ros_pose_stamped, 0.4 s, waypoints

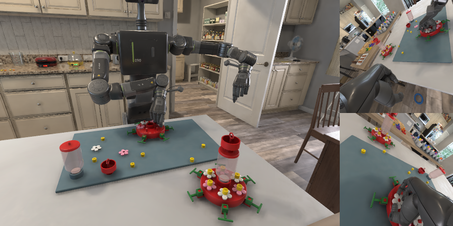R 382 20 47, 0 0 -100, 92 -39 0, 14, tips 17 26 107, 17 66 108, 6 44 68, -10 41 60, -21 40 54. L 412 413 164, 0 -1 -100, -70 71 -1, 16, tips 15 -25 125, 15 -69 125, 6 -43 74, -10 -41 65, -22 -39 60. Base. Camera 1160 -195 462, -87 29 -39, 31 95 2
right_pose: {position: {x: 0.3820, y: 0.0199, z: 0.0473}, orientation: {x: 0.834, y: 0.551, z: 0.002, w: 0.000}}
right_gripper: {position: 0.0138}
right_thumb: {thumb_x: 0.0169, thumb_y: 0.0262, thumb_z: 0.1065}
right_index: {index_x: 0.0173, index_y: 0.0662, index_z: 0.1076}
right_middle: {middle_x: 0.0063, middle_y: 0.0439, middle_z: 0.0679}
right_ring: {ring_x: -0.0099, ring_y: 0.0414, ring_z: 0.0598}
right_little: {little_x: -0.0212, little_y: 0.0403, little_z: 0.0541}
left_pose: {position: {x: 0.4121, y: 0.4133, z: 0.1643}, orientation: {x: 0.379, y: -0.925, z: 0.003, w: 0.001}}
left_gripper: {position: 0.0162}
left_thumb: {thumb_x: 0.0147, thumb_y: -0.0249, thumb_z: 0.1247}
left_index: {index_x: 0.0150, index_y: -0.0688, index_z: 0.1252}
left_middle: {middle_x: 0.0064, middle_y: -0.0434, middle_z: 0.0743}
left_ring: {ring_x: -0.0101, ring_y: -0.0407, ring_z: 0.0655}
left_little: {little_x: -0.0216, little_y: -0.0393, little_z: 0.0596}
base: {forward: 0.0000, left: 0.0000, turn_left: 0.000}

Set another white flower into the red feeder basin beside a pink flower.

right_pose: {position: {x: 0.3816, y: 0.0198, z: 0.0356}, orientation: {x: 0.834, y: 0.551, z: 0.002, w: 0.001}}
right_gripper: {position: 0.0110}
right_thumb: {thumb_x: 0.0163, thumb_y: 0.0274, thumb_z: 0.1057}
right_index: {index_x: 0.0179, index_y: 0.0630, index_z: 0.1063}
right_middle: {middle_x: 0.0063, middle_y: 0.0440, middle_z: 0.0676}
right_ring: {ring_x: -0.0100, ring_y: 0.0414, ring_z: 0.0592}
right_little: {little_x: -0.0207, little_y: 0.0403, little_z: 0.0538}
left_pose: {position: {x: 0.4122, y: 0.4132, z: 0.1643}, orientation: {x: 0.379, y: -0.925, z: 0.003, w: 0.001}}
left_gripper: {position: 0.0161}
left_thumb: {thumb_x: 0.0148, thumb_y: -0.0249, thumb_z: 0.1248}
left_index: {index_x: 0.0144, index_y: -0.0693, index_z: 0.1252}
left_middle: {middle_x: 0.0063, middle_y: -0.0437, middle_z: 0.0739}
left_ring: {ring_x: -0.0102, ring_y: -0.0408, ring_z: 0.0656}
left_little: {little_x: -0.0207, little_y: -0.0393, little_z: 0.0589}
base: {forward: -0.0001, left: -0.0001, turn_left: 0.000}
